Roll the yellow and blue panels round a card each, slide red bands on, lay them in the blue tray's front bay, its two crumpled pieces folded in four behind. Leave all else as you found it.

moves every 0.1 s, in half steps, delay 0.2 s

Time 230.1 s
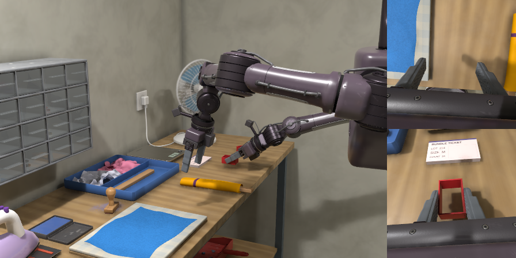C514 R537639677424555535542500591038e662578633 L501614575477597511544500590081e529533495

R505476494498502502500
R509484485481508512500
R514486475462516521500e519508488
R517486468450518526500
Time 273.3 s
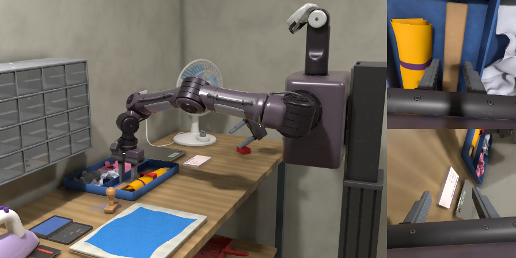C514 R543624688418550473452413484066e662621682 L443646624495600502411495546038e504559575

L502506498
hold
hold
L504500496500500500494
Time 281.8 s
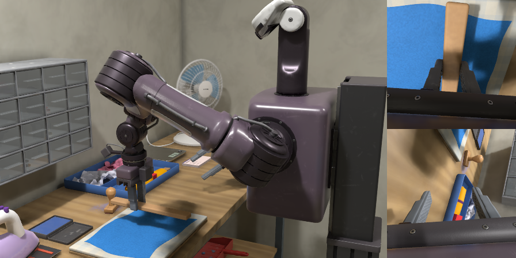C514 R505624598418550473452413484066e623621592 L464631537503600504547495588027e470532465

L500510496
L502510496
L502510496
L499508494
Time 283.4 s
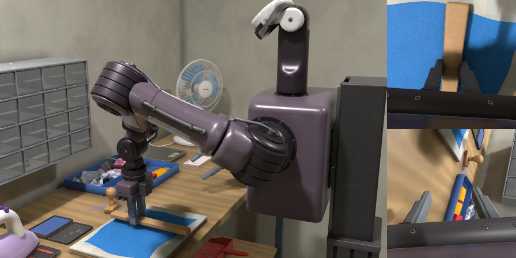C514 R505624598418550473452413484066e623621592 L463641535502600504547495588027e467537466

L500510498
L500508496
L502504496
hold
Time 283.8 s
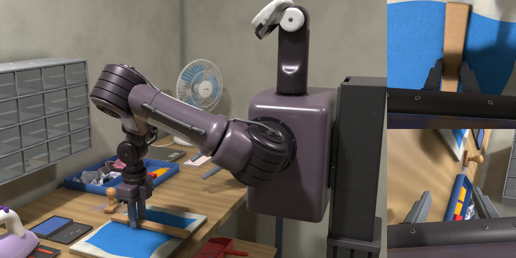C514 R505624598418550473452413484066e623621592 L463643535502600504547495588027e467538466

hold
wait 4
L500500500
hold
hold
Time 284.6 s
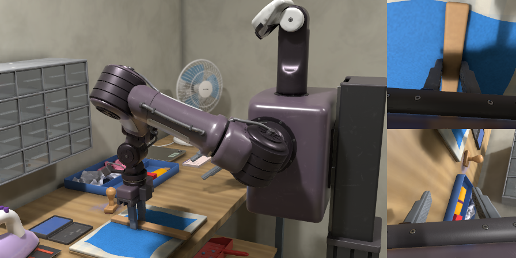C514 R505624598418550473452413484066e623621592 L463644535502600504547495588027e467538466

hold
L502498498500500500512
hold
hold
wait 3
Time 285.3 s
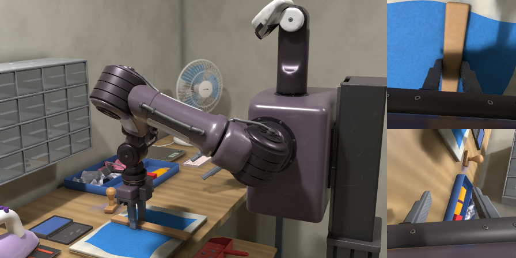C514 R505624598418550473452413484066e623621592 L463644536502600504547495588039e467538466

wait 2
L502490496
L502478498500500500503
L501466506
L499462516
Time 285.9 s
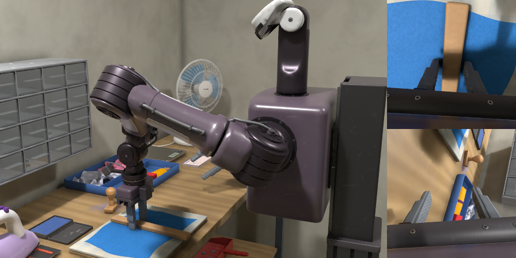C514 R505624598418550473452413484066e623621592 L463643535502600504547495588039e467537466

L499474536e513486537
L499490554498500502500e515496563
L497498564496500502500
L498500566496500502500
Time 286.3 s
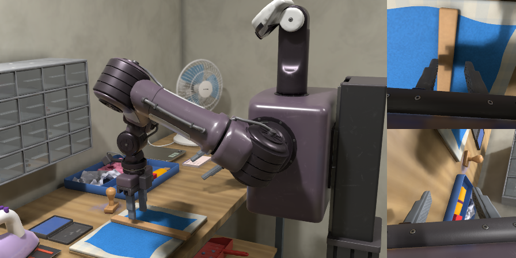C514 R505624597418550473452413484066e623621591 L463637541502600504547496588042e470535473

L497500562
L499498558498500502500
L500498542
L500500524
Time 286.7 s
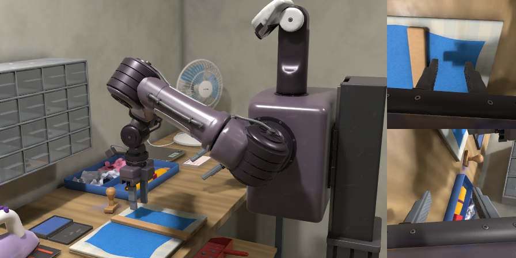C514 R505624598418550473452413484066e623621592 L462637556501600501547499588042e474537488

L501498508
L500498500
hold
hold
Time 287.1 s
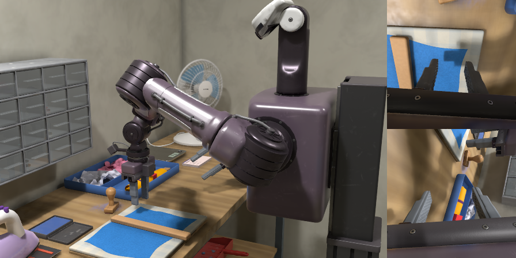C514 R505624598418550473452413484066e623621592 L462637562500600500547499588042e475538491

R494502501522486500478
R486504503546474500500
R480506506554468499500
R478506506552466500500
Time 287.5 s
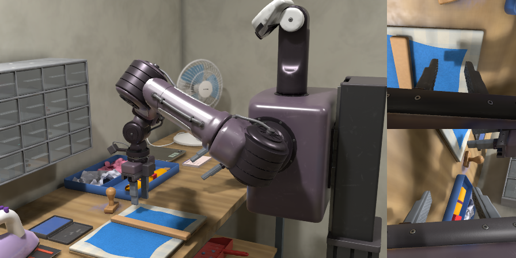C514 R504625598420553473454416471066e622619597 L462637562500600501547499588042e475538491

R474506506550464500500
R472508506550462500500
R472508504548462500500
R472508502546462498500
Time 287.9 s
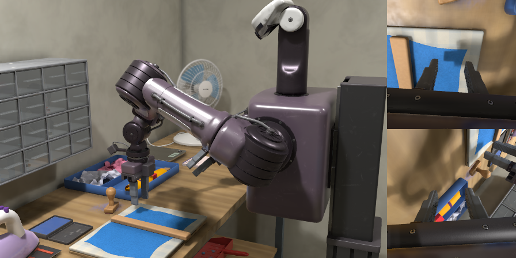C514 R498627600426563476468436431044e616610612 L462637562500600501547499588042e475538491

R481504484546458498500
R491500467544458498500e466422553
R497498464532468499500e475428540
R498498472522478500500
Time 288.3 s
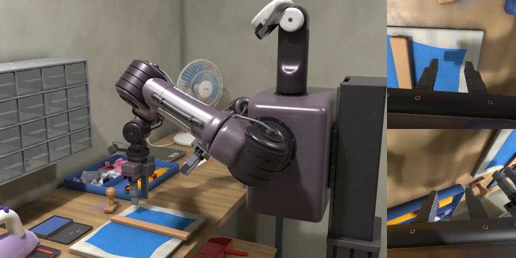C514 R493628598435572478493466406044e608595625 L462637562500600500547499588042e475538491

R498500476518480498500
R500500480516482499500e480444520
R502500480518480498500e477488512
R504500472522474498500
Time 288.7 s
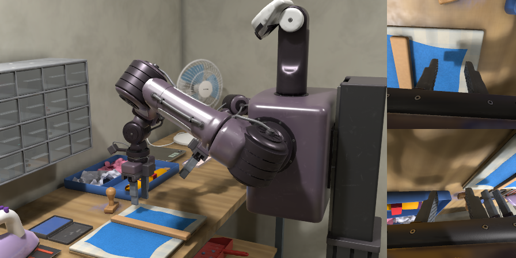C514 R492629593439577480511483402044e603581631 L462637562500600501547499588042e475538491

R503500466526468498500
R505500459528464498500e436554501
R510502453532458495500e430530506
R512502451534454495500e426510508
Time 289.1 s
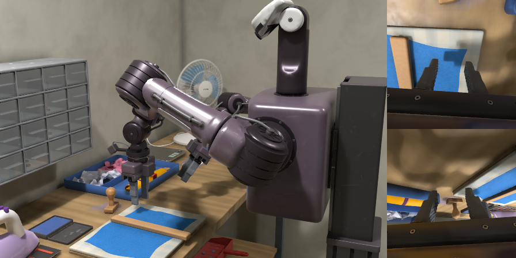C514 R492629587444581481531499405044e593589632 L462637562500600501547499588042e475538491

R512502453532454495500e426500506
R512502455530456495500e428484506
R512502455528454496500e432460508
R512502453528452494500e428442508
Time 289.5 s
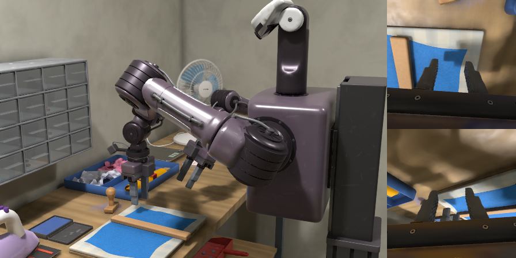C514 R495630577453587484561519423044e578589633 L462637561500600501547499588042e475538491

R514502451527450492500e422436503
R514502449527448492500e419436495
R510504451525446492500e420440485
R504506453525444492500e420444479
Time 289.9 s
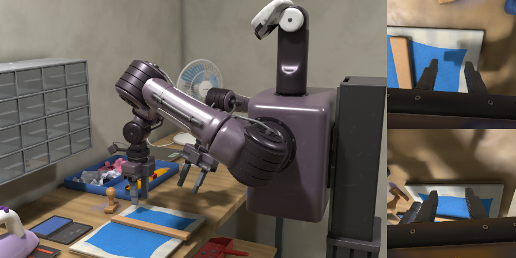C514 R497631567463592487585529457044e561576634 L462637562500600501547499588042e475538491

R500508454523444490500e421438471
R500508454521444490500e429434466
R500508456519442490500e439432461
R500508458517442489500e444428455
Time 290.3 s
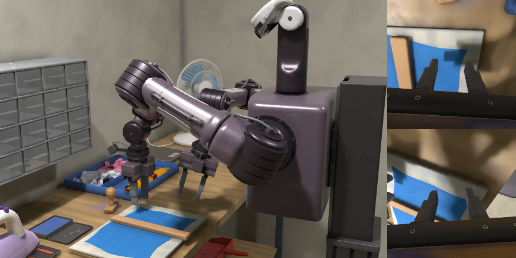C514 R498633557474596491596527502044e544562627 L462637562500600500547499588042e475538491

R499508462515442489500e451426448
R499506466515442489500e459424445
R501504468513440487500e463444447
R501504470511440487500e464472455
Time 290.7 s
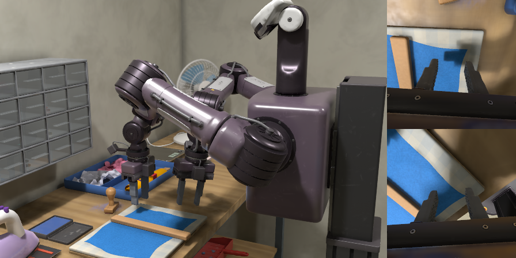C514 R498635549485599495587516546044e533545616 L462637562500600501547499588042e475538491

R502504474509440485500e467488461
R502504480507442485500e471492464
R501502486503460490500
R501500494502484498500
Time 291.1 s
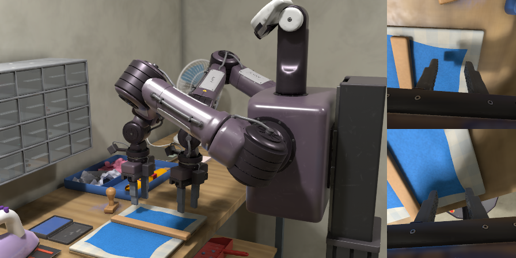C514 R498636543497600499558502581044e526540606 L462637561500600501547499588042e475538491

R502498498500496500500
hold
hold
R502500498
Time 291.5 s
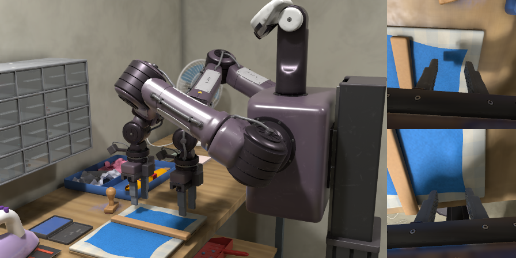C514 R498636542500600500547500588044e525540605 L462637561500600501547499588042e475538491

R502504498 L500502498
R502508498 L500506496
R500510496 L502510496
R500510496 L502510496
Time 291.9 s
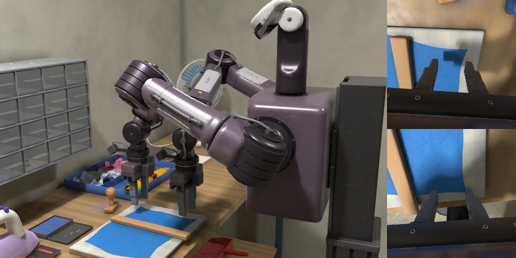C514 R498637542500600500547500588044e524541605 L462637561500600501547499588042e475539491

R502510496 L500510496
R502510498 L500510496
R502510498 L502510496
R502510496 L502510496
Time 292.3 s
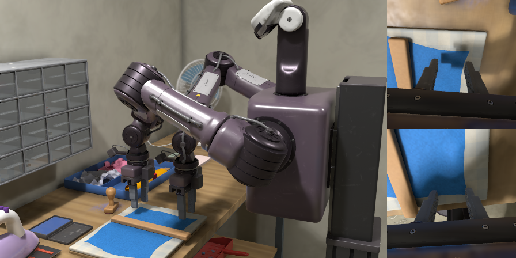C514 R497640541500600500547500588044e523542604 L461640561500600501547499588042e475540492

R500510496 L500508496
R500510496 L500508496
R500510496 L500510496
R500510496 L502510496
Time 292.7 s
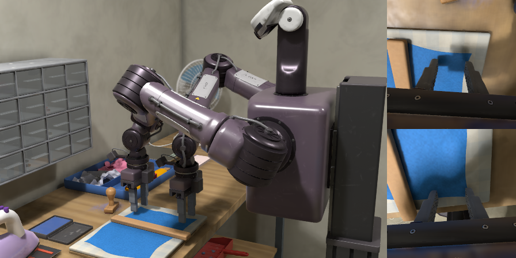C514 R497642541500600500547500588044e522544604 L461642560500600501547499588042e474541492

R502506498 L502506496
hold
hold
hold
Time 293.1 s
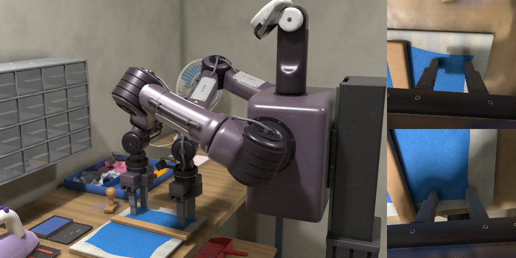C514 R497644540500600500547500588044e522545603 L461644560500600501547499588042e473542491

hold
R500500498
L500502498
R502502498
L502502500
R502502500 L502502500
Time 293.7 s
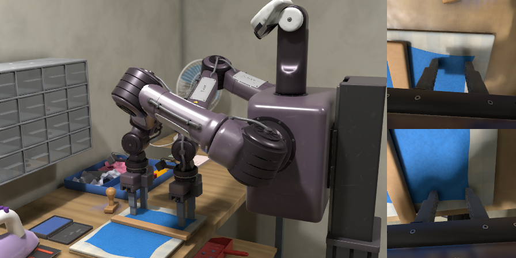C514 R497644540500600500547500588044e521545603 L461644560500600501547499588042e473542491

R502502500
L502504498
R502504500
R502504500500500500490 L502504498500502500490
R502504500500500500490 L502504498500500500490
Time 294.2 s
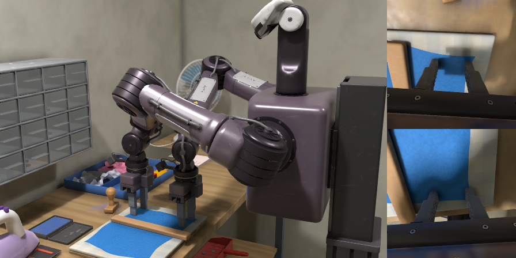C514 R497644540500600500547500588044e521545603 L461645560500600500547500588042e473542492

R502504500500500500490 L502504498500500500490
hold
R502502498500500500490
R502502498500500500490 L502504500500500500490
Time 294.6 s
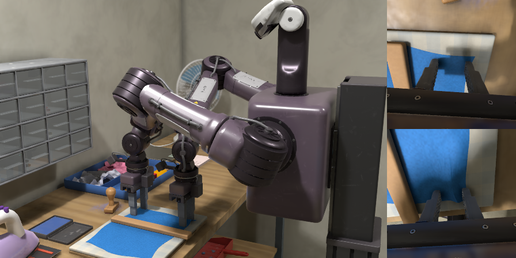C514 R497645541500600500547500588034e521545603 L461645560500600500548500588034e474542492

R500504498500500500490 L502504500500500500490
R502504500500500500490 L502504498500500500490
R502504500500500500490 L502504498500500500490
R502504500500500500491
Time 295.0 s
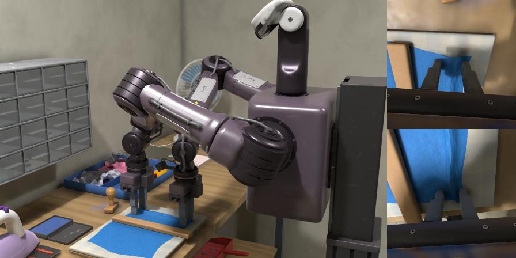C514 R497645540500600500547500588017e521545603 L461645560500600500547500588032e474543492

R502504498500500500493 L504504498500500500490
L504504498500500500490
R502504498500500500495 L502504498500500500494
L502504498500500498494
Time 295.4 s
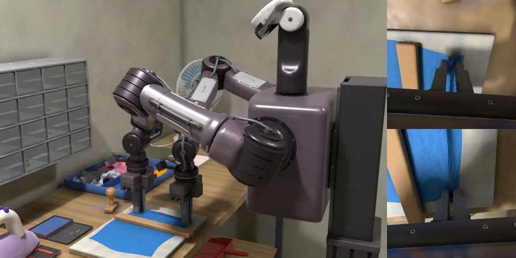C514 R497645541500600500547500588006e521545603 L461645560500600500547500588013e474542492

hold
L502506498
hold
L502504498
hold
R502506498
hold
R502504498
hold
L502506498
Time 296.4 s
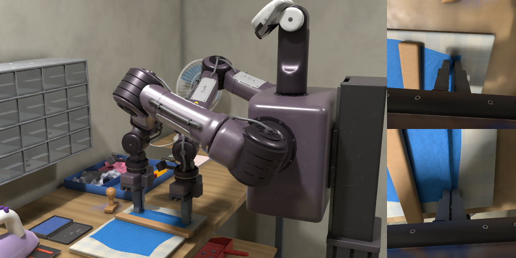C514 R497645541500600500547500588002e521545603 L461645560500600500547500588007e474543492

hold
L502504498
R502506498
hold
hold
R502504498
L502506498
hold
L502504498
R502506498
hold
hold
R502504498
L502506498
hold
L502504498
R502506498
hold
hold
R502504498 L502506498
hold
hold
R502506498 L502504498
hold
hold
R502504498
L502506498
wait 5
R499498494502500498500 L502498498502502500500
R499492490504500498500 L502490496504502500500
R497486488504500498500 L499484494506500498500
R497480486506500496500 L497480492508500497495
R497480486508500495500e487482467 L499480488508502497500
